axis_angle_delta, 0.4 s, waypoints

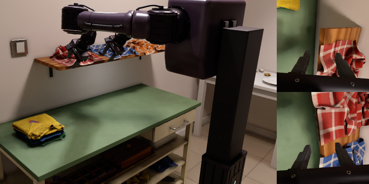R 723 -117 1150, 70 0 -71, 71 0 70, 53. L 722 130 1150, 71 0 -71, 71 0 71, 55. Base. Camera -496 943 1492, 64 -70 -33, -73 -68 4

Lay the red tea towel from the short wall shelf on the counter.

right position: 2.1 0.8 -3.9; rotation: 0.23 -0.97 0.04 0.4
left position: 2.0 0.3 -3.9; rotation: -0.93 0.29 -0.22 0.1
base: 0.0 0.0 0.0
